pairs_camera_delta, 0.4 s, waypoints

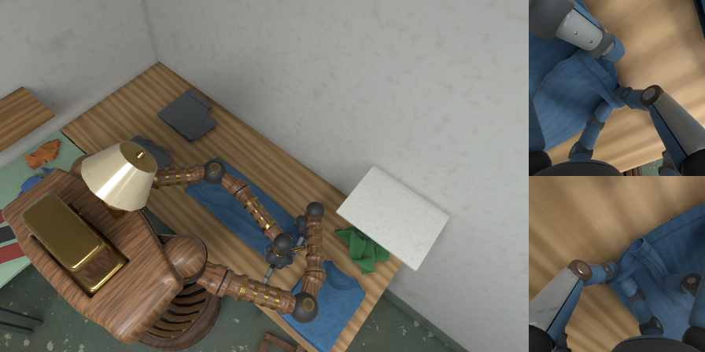R 205 289 1805, -5 49 87, -86 -47 21, 11, tips 0 -10 178, 146 0 158, 0 20 178, -146 0 158. L 60 412 1726, -5 49 87, 86 47 -21, 14, tips 0 10 179, 146 0 158, 0 -23 178, -140 0 163. Base. Camera 2520, 6 -49 -87

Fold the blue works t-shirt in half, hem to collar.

R: position x=-1 y=+3 z=+4 rotation rx=-0.1 ry=-0.2 rz=+0.1 grip=-11 thumb thumb_x=+0 thumb_y=+26 thumb_z=-20 index index_x=-12 index_y=+0 index_z=+9 middle middle_x=+0 middle_y=-41 middle_z=-30 ring ring_x=+12 ring_y=+0 ring_z=+9 | L: position x=-1 y=+2 z=+4 rotation rx=-0.1 ry=+0.0 rz=+0.0 grip=-6 thumb thumb_x=+0 thumb_y=-8 thumb_z=+1 index index_x=+0 index_y=+0 index_z=+0 middle middle_x=+0 middle_y=-2 middle_z=+1 ring ring_x=-6 ring_y=+0 ring_z=-6 | base forward=+0 left=+0 turn_left=+0.0
